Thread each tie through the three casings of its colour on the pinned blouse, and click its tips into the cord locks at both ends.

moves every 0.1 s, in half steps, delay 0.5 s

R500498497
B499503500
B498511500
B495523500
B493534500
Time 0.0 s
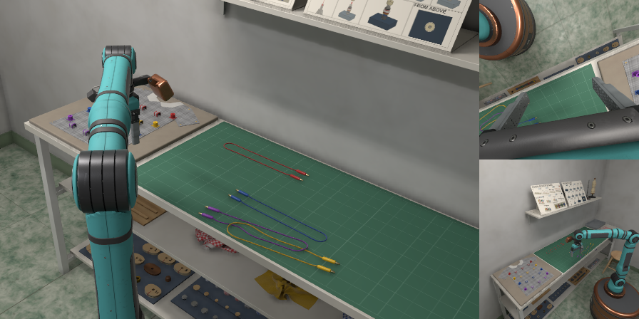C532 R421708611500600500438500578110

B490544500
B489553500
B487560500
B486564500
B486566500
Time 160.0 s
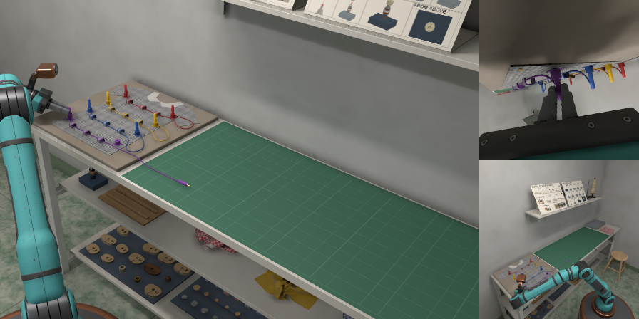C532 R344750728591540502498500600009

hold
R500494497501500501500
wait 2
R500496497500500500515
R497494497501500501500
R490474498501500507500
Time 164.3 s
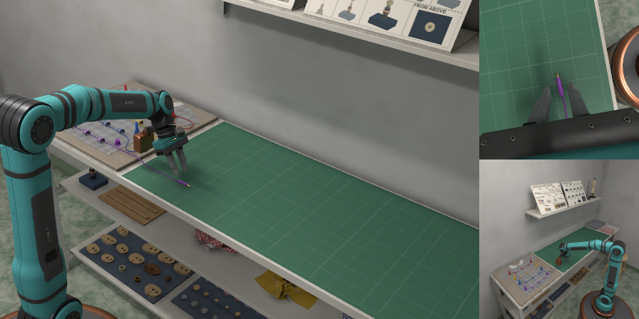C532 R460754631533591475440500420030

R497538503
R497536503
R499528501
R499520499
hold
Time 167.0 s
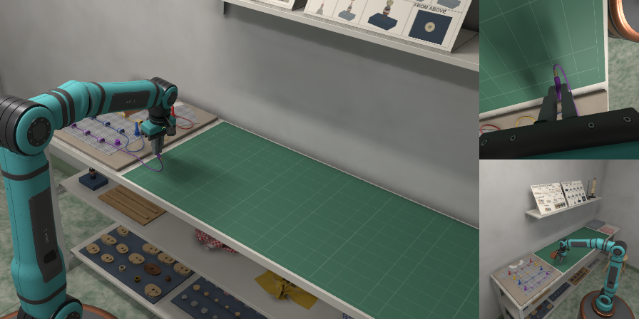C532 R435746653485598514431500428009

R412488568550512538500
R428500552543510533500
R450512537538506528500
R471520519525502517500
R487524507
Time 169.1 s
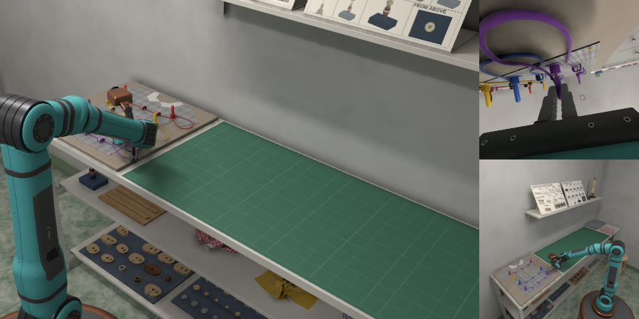C532 R398748684447542574419500441009

R500504497
R500496497
R500494497
hold
hold
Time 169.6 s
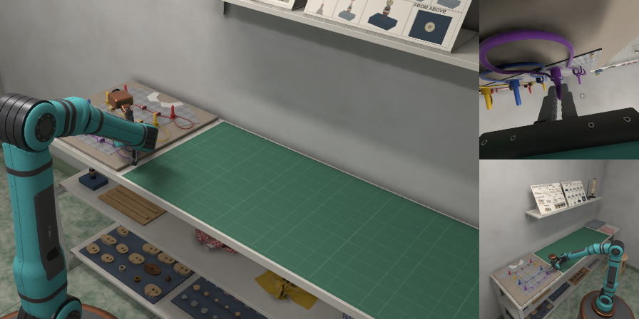C532 R398750684446541574419500441009

R500496497501500499515
R501492496
R504474490497500497500
R507452487490500493506
R503436492476500484500
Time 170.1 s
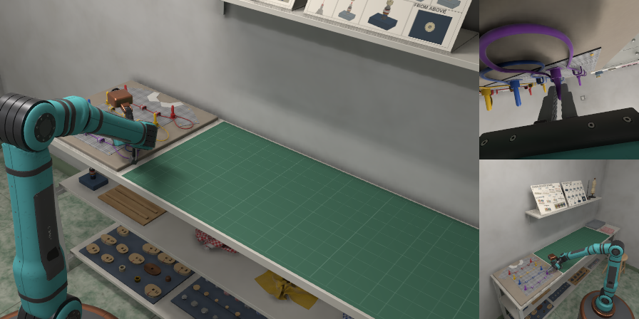C532 R397750684447543573419500441009

R503430494464500474530
R519430485455500468500
R542430468453500465500
R566432447454502467500
R579434435457502467500
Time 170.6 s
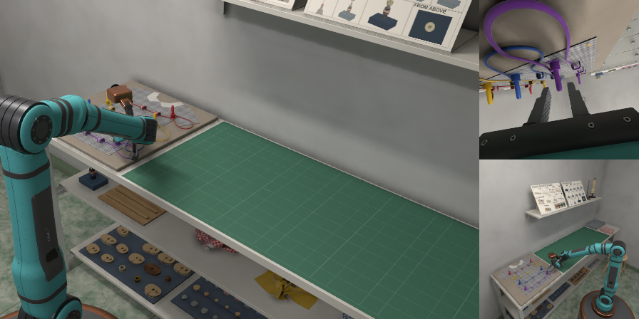C532 R398745683448547572419500441030

R580438431461502471500
R575444433464500474500
R562454446469500480500
R545466460476500484500
R524480476486500491500
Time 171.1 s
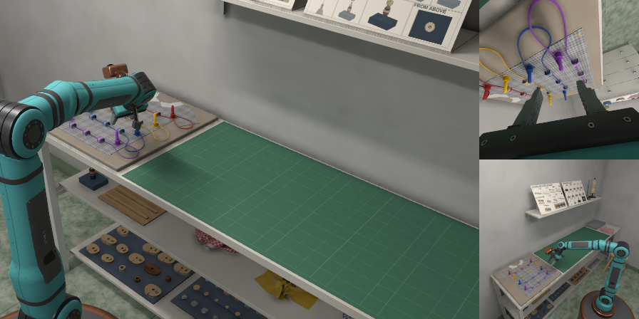C532 R406730677464579550419500441060

R510492487
hold
hold
hold
hold
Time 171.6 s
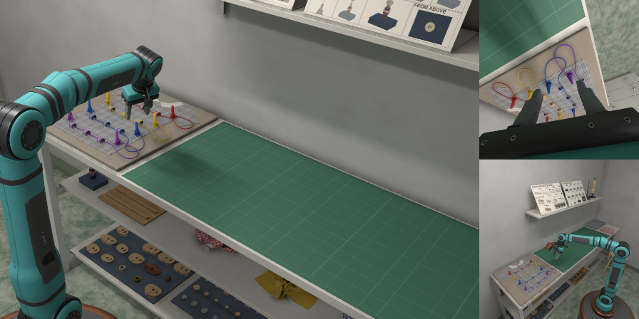C532 R421719665479593529418500442060

R499498499
R497498500
hold
hold
hold
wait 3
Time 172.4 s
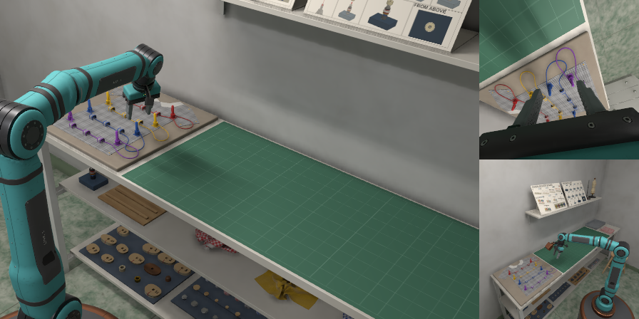C532 R421719665480594528419500442060

hold
hold
hold
hold
hold
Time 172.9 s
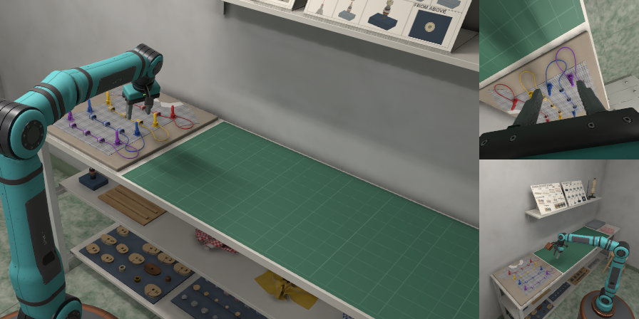C532 R421719665480594528419500442060

hold
hold
hold
hold
hold
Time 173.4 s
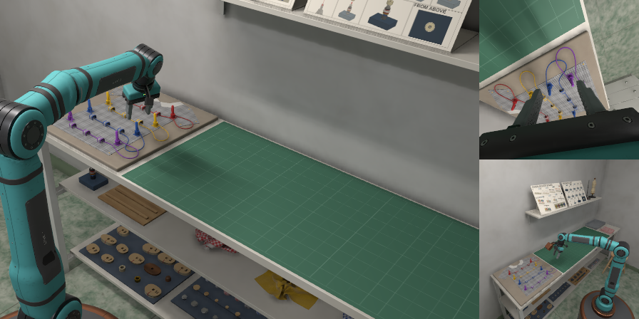C532 R421719665480594528419500442060

done
